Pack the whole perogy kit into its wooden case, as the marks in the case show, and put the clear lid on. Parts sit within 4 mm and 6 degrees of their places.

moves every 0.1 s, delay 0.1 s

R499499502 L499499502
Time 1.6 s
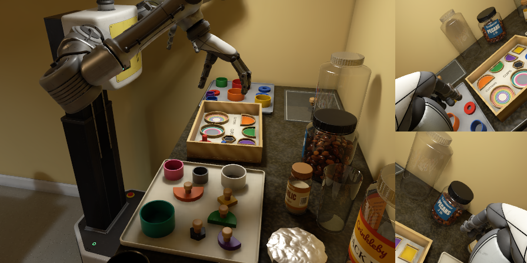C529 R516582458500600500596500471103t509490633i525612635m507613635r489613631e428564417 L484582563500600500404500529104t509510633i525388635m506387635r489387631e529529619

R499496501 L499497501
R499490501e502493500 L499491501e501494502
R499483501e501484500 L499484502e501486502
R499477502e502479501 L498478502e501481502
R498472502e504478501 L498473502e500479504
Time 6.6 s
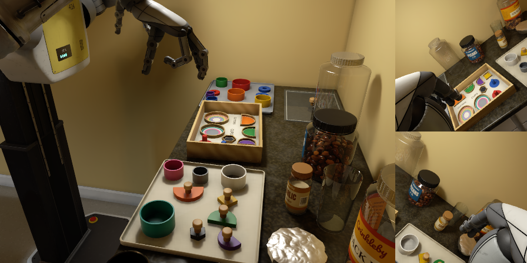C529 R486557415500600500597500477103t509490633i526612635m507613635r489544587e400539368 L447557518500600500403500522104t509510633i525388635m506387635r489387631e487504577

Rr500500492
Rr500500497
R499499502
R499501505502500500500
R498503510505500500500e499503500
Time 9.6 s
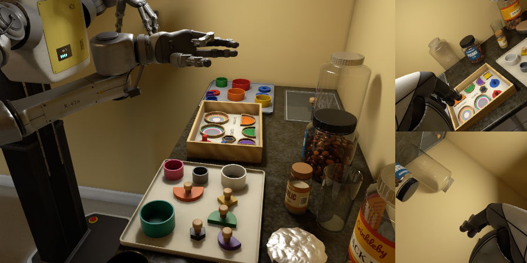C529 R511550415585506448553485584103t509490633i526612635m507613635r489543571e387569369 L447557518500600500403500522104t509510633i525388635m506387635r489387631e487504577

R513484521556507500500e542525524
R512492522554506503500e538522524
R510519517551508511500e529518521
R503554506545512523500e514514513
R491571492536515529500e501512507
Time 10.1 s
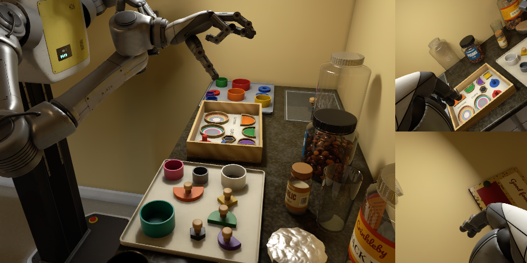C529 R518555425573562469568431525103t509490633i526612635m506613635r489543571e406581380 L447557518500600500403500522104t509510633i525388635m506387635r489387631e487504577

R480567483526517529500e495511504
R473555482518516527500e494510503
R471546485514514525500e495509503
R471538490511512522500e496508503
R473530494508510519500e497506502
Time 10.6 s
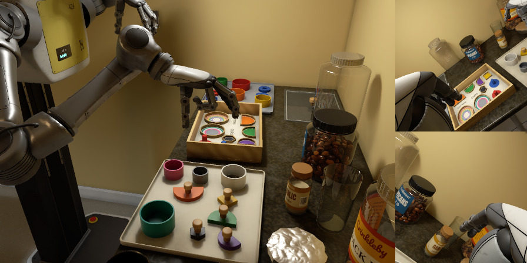C529 R504589417526596491593472477103t509490633i526612635m506613635r489543571e403588382 L446557518500600500403500522104t509510633i525388635m506387635r489387631e487504577

R476523496506508516500e498504502
R480517497504506513500e500503502
R485512498503504510500
R490507499502502506500
R495502500
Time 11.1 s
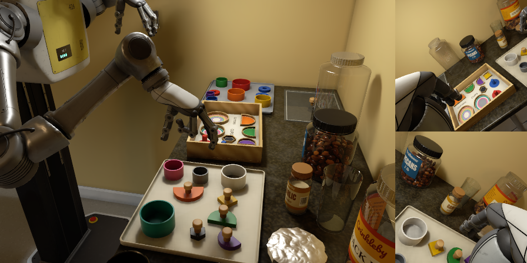C529 R492601416501600500593499464103t509490633i526612635m506613635r489543571e401590382 L447557518500600500403500522104t509510633i525388635m506387635r489387631e487504577

hold
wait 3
R498498502
R498497502
hold
hold
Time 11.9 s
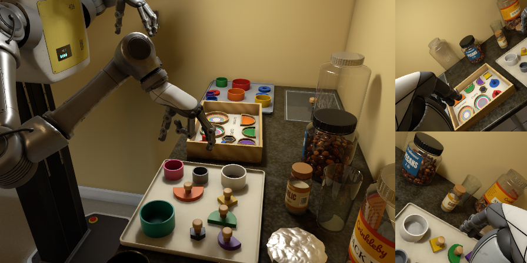C529 R491601416500600500593500464103t509490633i526612635m506613635r489543571e400590382 L447557518500600500403500522104t509510633i525388635m506387635r489387631e487504577

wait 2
Lr500509501
Lr499540495
Li501500500r500566467
Lr500555446
Lr502526452
Lr501503474
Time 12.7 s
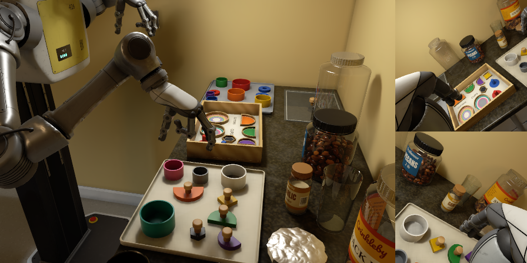C529 R491601416500600500593500464103t509490633i526612635m506613635r489543571e400590382 L447557518500600500403500522104t509510633i526388635m506387635r488453599e487504577

Lr501500491
Lr500500495
hold
L498500501500499501500r500500499
L496502501499499504500
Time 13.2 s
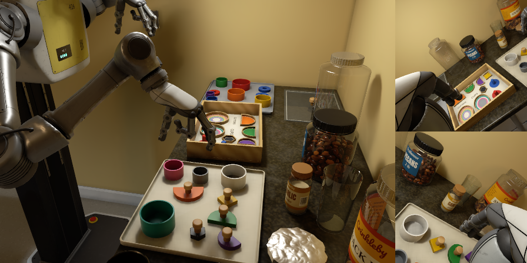C529 R491601416500600500593500464103t509490633i526612635m506613635r489543571e400590382 L447557518500600500403500522104t509510633i526388635m506387635r489457571e487504577

L494504501498498507500
R499499502 L493505501497496510500
L491506500497495513500
L488506499496494516500
L487505498496493519500
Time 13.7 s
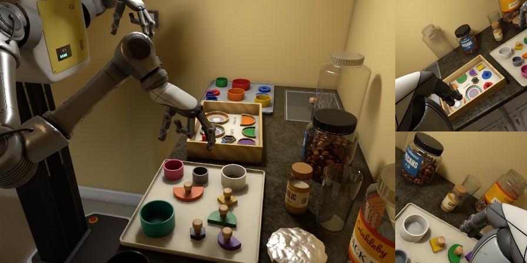C529 R491601416500600500593500464103t509490633i526612635m506613635r489543571e400590382 L443559518485599496403486517104t509510633i526388635m506387635r489457571e489510580

L486504498495492522500
L485503497494489524500
L484500496494487527500
L485496494494486530500
L488492493493485532500e498541528
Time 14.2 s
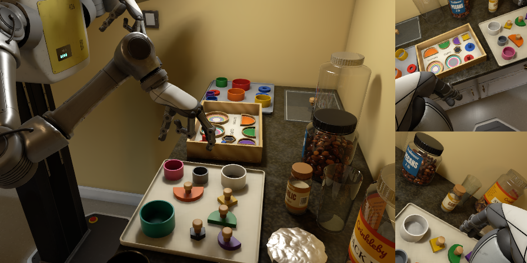C529 R491601416500600500593500464103t509490633i526612635m506613635r489543571e400590382 L433560514443579479419442501104t509510633i526388635m506387635r489457571e492530590

L492488492493482535500
L498484492493480537500
L505480491494478539500
L514476491494476541500
L525475493494475543500
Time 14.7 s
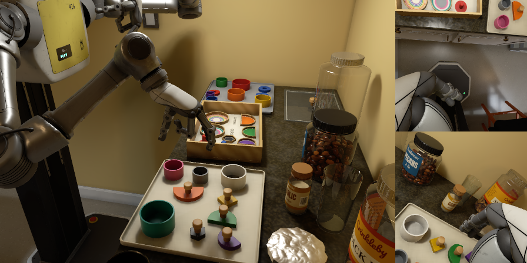C529 R491601416500600500593500464103t509490633i526612635m506613635r489543571e400590382 L430551508420532450469405490104t509510633i526388635m506387635r489457571e489549602

L538476496495473546500
L551480501496471547500
L565486507496470549500e465543536
L576495516496469550500e460541536
L586508527496469551500e456539535
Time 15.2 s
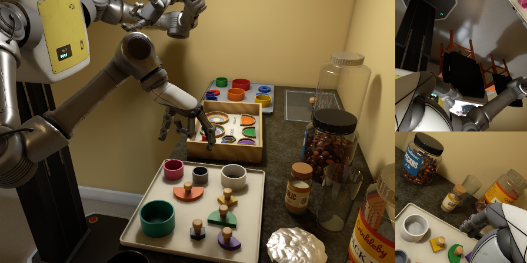C529 R491601416500600500593500464103t509490633i526612635m506613635r489543571e400590382 L456537505458469414556417503104t509510633i526388635m506387635r489457571e475573621

L593522539496468553500e452535534
L595537552495467554500e448531533
L590548566493466555500e445527530
L578547574487469558500e446524525
L557532566480475556500e454522516
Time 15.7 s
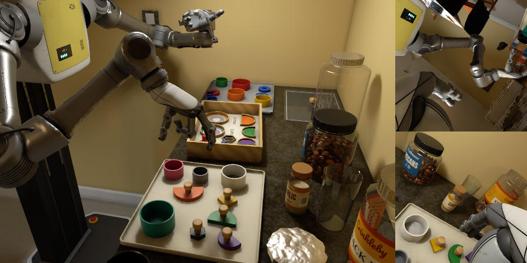C529 R491601416500600500593500464103t509490633i526612635m506613635r489543571e400590382 L510551528550469419585499553104t509510633i526388635m506387635r489457571e449589640

L535519549476482552500e464521508
L519518534474488550500e469521503
L509524524476492548500e471520500
L504533518480494547500e475518497
L506539517488493544500
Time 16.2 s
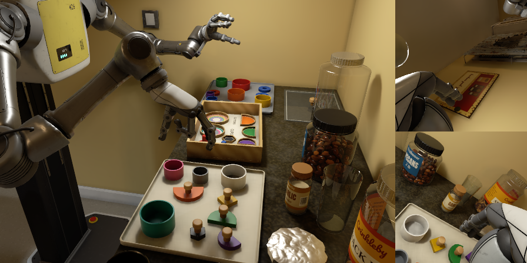C529 R491601416500600500593500464103t509490633i526612635m506613635r489543571e400590382 L532568554580515442522582553104t509510633i526388635m506387635r489457571e429598647

L512538519499492536500e493508497
L517533523509492528500e503502497
L516526526515493522500e510499496
L512521527517495520500e513498496
L505519527517497518500e514497497
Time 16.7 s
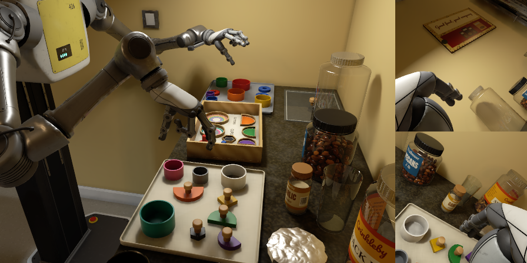C529 R491600416500600500593500464103t509490633i526612635m506613635r489543571e400590382 L539590567563563455462576553104t509510633i526388635m506387635r489457571e426600647

L498516525516500517500e513495498
L492513524515502517500e513495497
L488510522514504517500e513494498
L485508520512505515500e512494498
L483505518511506514500e511494499
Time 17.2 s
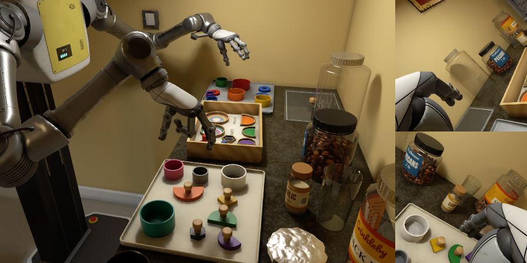C529 R491600416500600500593500464103t509490633i526612635m506613635r489543571e400590382 L536601583535591479443539573104t509510633i526388635m506387635r489457571e432597646

L481502516510507513500e511494499
L480500515509507512500e511494498
L481499514508507511500e510495498
L482498512506508510500e509496498
L483497511505508508500e508495499
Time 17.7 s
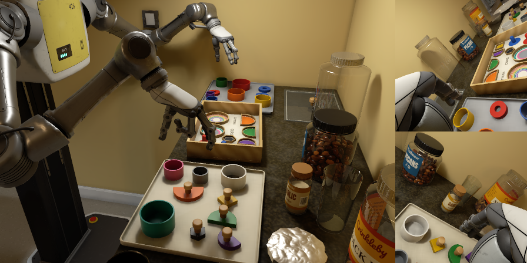C529 R491600416500600500593500464103t509490633i526612635m506613635r489543571e400590382 L527602591515599491447515583104t509510633i526388635m506387635r489457571e435595645

L485496510505506507500e507495499
L487496508504505506500e507496499
L490497506503505505500e507497498
L492497504503504503500e506498498
L494498503502502502500e504499499
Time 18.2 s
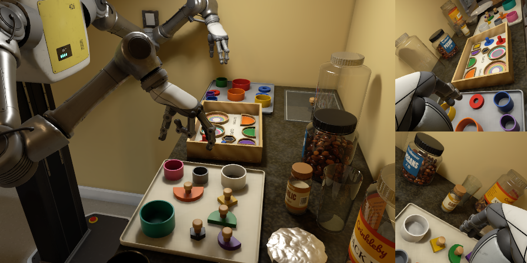C529 R491600416500600500593500464103t509490633i526612635m506613635r489543571e400590382 L519601597502600498456503590104t509510633i526388635m506387635r489457571e437594645

hold
L498499500500501501500
L498499500
hold
hold
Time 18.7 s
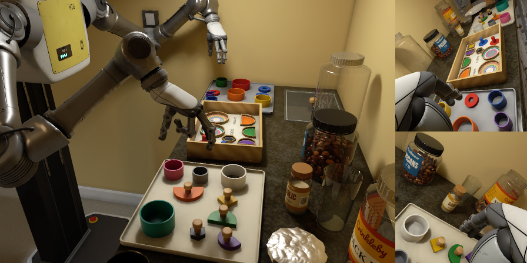C529 R491600416500600500593500464103t509490633i526612635m506613635r489543571e400590382 L518601598500600500459500591104t509510633i526388635m506387635r489457571e438593645

hold
hold
L498498499
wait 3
Le505510489
Le510522476
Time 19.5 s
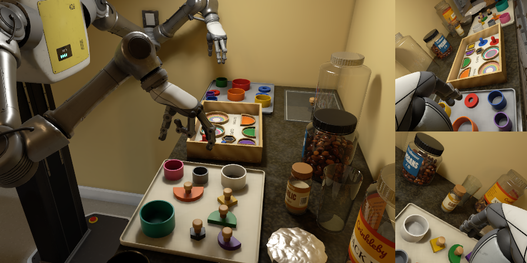C529 R491600416500600500593500464103t509490633i526612635m506613635r489543571e400590382 L518601598500600500459500591104t509510633i526388635m506387635r489457571e438593645

Le514526468
Le516525464
Le517522462
L498498499501500500500e516517466
L498498499e511509480
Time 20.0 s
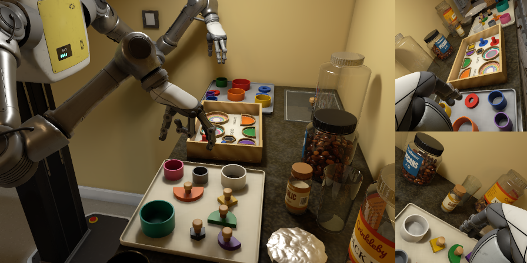C529 R491601416500600500593500464103t509490633i526612635m506613635r489543571e400590382 L518601598500600499459501591104t509510633i526388635m506387635r489457571e444606629

Le505502493
hold
hold
hold
R499506499t501504501i500497501m500497500 L499507500t501496501i500503501m500502500e495499506
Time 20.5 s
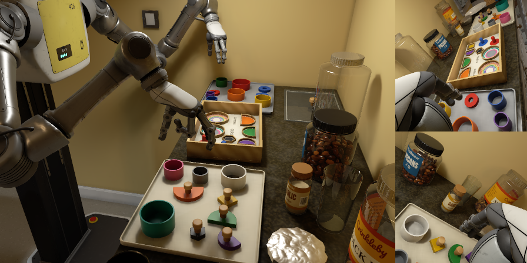C529 R491600416500600500593500464103t509490633i526612635m506613635r489543571e400590382 L517601598500600500458500591104t509510633i526388635m506387635r489457571e446608624

R499513499t501508501i500494501m500494500 L499515500t501492501i500507501m500506500e487499514
R498519500500501500500t502510500i500491500m500491500 L499521500t502490500i500510500m500509500e482498520
R498523501t502510500i500490500m500490500 L498525501t502490500i500510500m500511500e479496522
R499526501t502510500i500491499m500490500 L498528501t502490500i500509499m500511500e479494522
R499527500500500500500t502510500i500491500m500489500 L499529500t501495500i500509500m500511500e481494519
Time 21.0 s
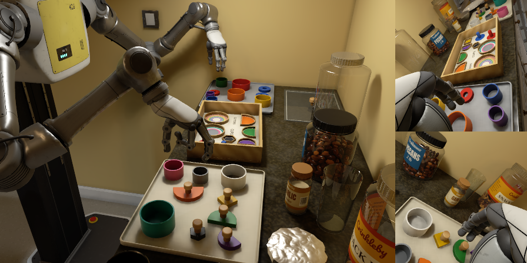C529 R491610416500600500593500463082t511502634i526600636m506602635r489543571e397594383 L517611598499600500459499591082t511498634i526400636m506399635r489457571e439607632

R499527499t502510500i500490500m500489500 L499529500t501496500i500504500m500505500e485500509
R499526499t502510500i500490500m500489500 L499528500500499499500t501496500i500504500m500505500
R499524499500500500500t502510500i500489500m500489500 L499527500t500497500i500502500m500502500
R498522500t502510500i500489500m500489500 L498525500t501485500i499508500m500508499r500499498
R498515500t501505500i500494500m500494500 L499517500t500499500i500501500m500501500r500499500
